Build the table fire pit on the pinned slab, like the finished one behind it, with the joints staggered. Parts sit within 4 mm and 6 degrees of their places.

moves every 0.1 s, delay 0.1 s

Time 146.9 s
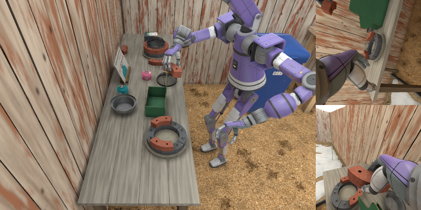C542 R524671519506590457422477441040t515517624i522573625m504572625r488575621e549675617 L596739445462579451588515456061t515491625i521415626m504415626r488414622e692657465

hold
hold
hold
hold
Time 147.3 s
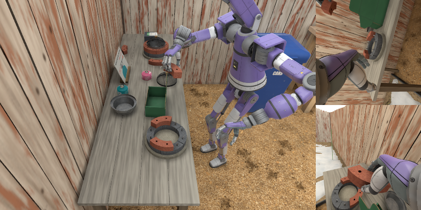C542 R524671519506590457422477441040t515517624i522573625m504572625r488575621e549675617 L596739445462579451588515456061t515491625i521415626m504415626r488414622e692657465

hold
hold
hold
R502502497
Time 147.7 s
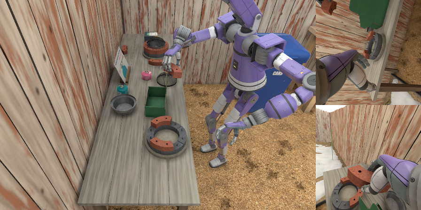C542 R524671519506590457422477441040t515517624i522573625m504572625r488575621e549675617 L596739445462579451588515456061t515491625i521415626m504415626r488414622e692657465

R504506492
R506518485
R508529479
R510538476
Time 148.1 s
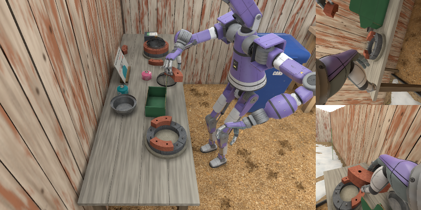C542 R527679513506590457422477441040t515517624i522573625m504572625r488575621e551680613 L596739445462579451588515456061t515491625i521415626m504415626r488414622e692657465

R511542474
R511546475
R510545477
R509547478e513520488
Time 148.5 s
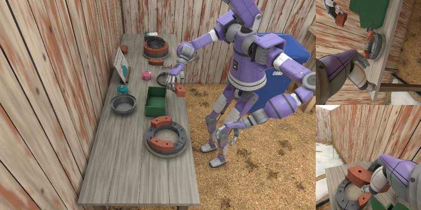C542 R532702501506590457422477441040t515517624i522573625m504572625r488575621e556690607 L596739445462579451588515456061t515491625i521415626m504415626r488414622e692657465

R508548479e513518489
R508549481
R508549482
R507550484
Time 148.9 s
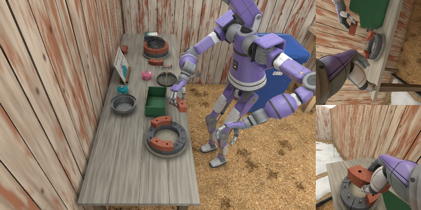C542 R535721493506590457423477441040t515517624i522573625m504572625r488575621e563698602 L596739445462579451588515456061t515491625i521415626m504415626r488414622e692657465

R506548486500500501500
R505542489
R503533492e510507492
R501520496e504501495
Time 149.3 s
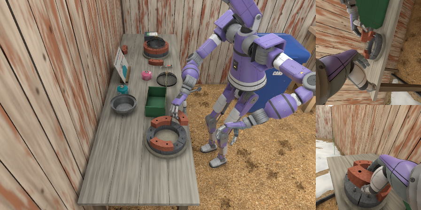C542 R537741488506590457423477441040t515517624i522573625m504572625r488575621e569704597 L596739445462579451588515456061t515491625i521415626m504415626r488414622e692657465

R501512499e501499498
R501504499e499499499
hold
hold
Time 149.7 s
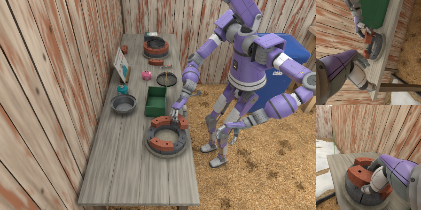C542 R537744487506590457423477441040t515517624i522573625m504572625r488575621e570704596 L596739445462579451588515456061t515491625i521415626m504415626r488414622e692658465

hold
hold
R499499501501501498500
R498501500501502496500e496493497
R498504500
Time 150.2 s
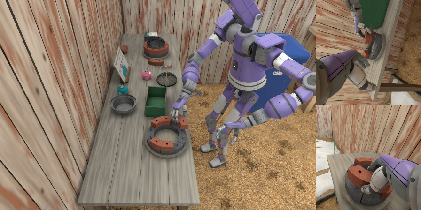C542 R537744488507590458422479442040t515517624i522573625m504572625r488575621e569703596 L596739445462579451588515456061t515491625i521415626m504415626r488414622e692657465

R499506500e497495498
R501509500e498497499
R500509500e498498498
R500511501e499499498
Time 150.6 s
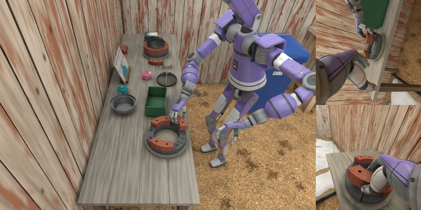C542 R537747487508590458421480442040t515517624i522573625m504572625r488575621e568701595 L596739445462579451588515456061t515491625i521415626m504415626r488414622e692657465

R500510501e499499498
R500510501e500499497
R500511501501500500500e500499497
R500508500e500498497
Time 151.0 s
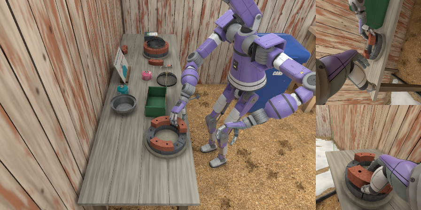C542 R537753487508591458421480442040t515517624i522573625m504572625r488575621e569701594 L596739445462579451588515456061t515491625i521415626m504415626r488414622e692657465

R500506500e499498498
Re498497499
R500500501
Re497497500
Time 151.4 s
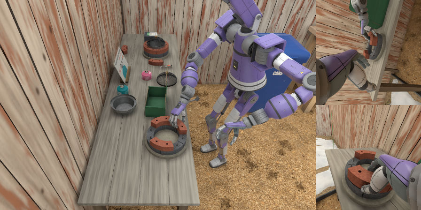C542 R537755487508591459421481442040t515517624i522573625m504572625r488575621e568700593 L596739445462579451588515456061t515491625i521415626m504415626r488414622e692657465

hold
hold
hold
R500500500t502522496i499488498m500494499r500497499
R500499500t500501500i500499500m500499500r500499500e497496500
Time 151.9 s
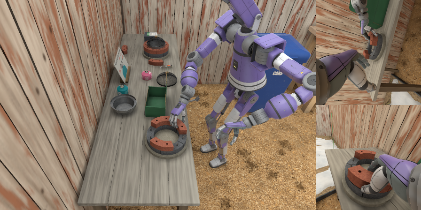C542 R536755488508591459421481442040t515517624i522573625m504572626r488575621e568700593 L596739445462579451588515456061t515491625i521415626m504415626r488414622e692657465

Rt500499500i500501500m500501500r500501500e495494500
R500497500t500499500i501502500m500502500r500502500
R500496500t500499500i500502500m500503500r500503500
R500494501t500499500i500503500m500503500r500504500
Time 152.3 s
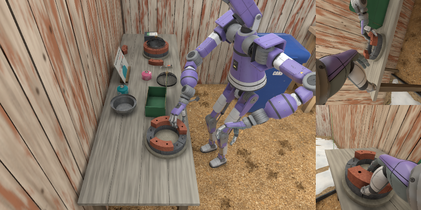C542 R537754487508591458421481442046t515513625i522575626m504574626r488576621e566698593 L596739445462579451588515456061t515491625i521415626m504415626r488414622e692657465

R500488501t500495499i500508500m500508500r500508500
R499479501t500491500i500513500m500512500r500513500e490490505
R495468500499503500500i500512500m500512500r500512500e488486505
R489459502499507500500t500495500i499506500m500508499r500506500e488484505
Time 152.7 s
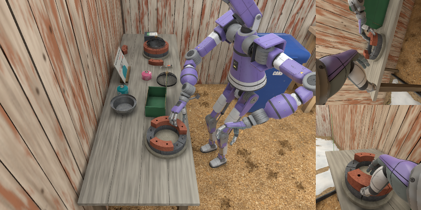C542 R536747488508591458421480442062t515507624i522585626m504583626r488587622e563694595 L596739445462579451588515456061t515491625i521415626m504415626r488414622e692658465

R485453504499510499500r500501500e488483504
R484450506499512499500e488482504
R483450510499513499500e489482505
R481448513498513500500e489480506
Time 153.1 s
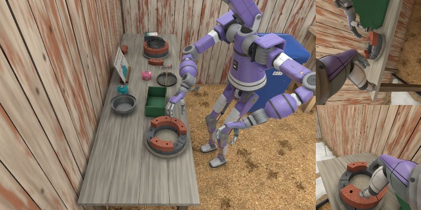C542 R530727490502590456412480456069t515504624i521588626m504589625r488590622e558687597 L596739445462579451588515456061t515491625i521415626m504415626r488414622e692658465

R480451517498513500500e489480508
R479455521499513500500e489481510
R478459525499512500500e489483513
R478461530499512500500e490484516
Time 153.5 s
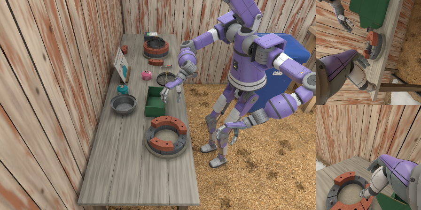C542 R519704499492588454405479477069t515504624i521588626m504589625r488590622e553679602 L596739445462579451588515456061t515491625i521415626m504415626r488414622e692658465

R478466535499512500500e490486520
R478469539499513500500e492490523
R478476544499513500500e494497525
R479481545499512500500e495499527
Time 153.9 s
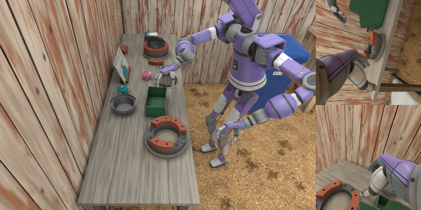C542 R509691516483588455402479496069t515504624i521588626m504589625r488590622e549675612 L596739445462579451588515456061t515491625i521415626m504415626r488414622e692657465

R480487548499512500500e496499531
R481490550499513500500e497499533
R483495550499513501500e499500533
R484500551499513500500e501503534
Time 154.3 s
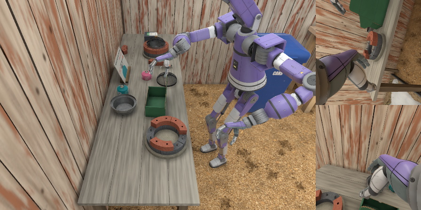C542 R501686535476587456403479512069t515504624i521588626m504589625r488590622e548675626 L596739445462579451588515456061t515491625i521415626m504415626r488414622e692658465

R485502552498513500500e503504535
R485505553499513501500e506504535
R487508553499513501500e508505535
R488510552499512501500e509505535
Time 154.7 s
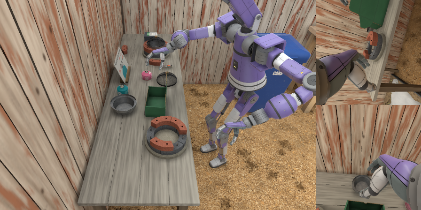C542 R493688560465585460408478533069t515504624i521588626m504589625r488590622e550676641 L596739445462579451588516456061t515491625i521415626m504415626r488414622e692657465

R490514552499513500500e510506534
R490513552499513500500e512505532
R492515551499513501500e514504531
R493517551499513501500e515503530
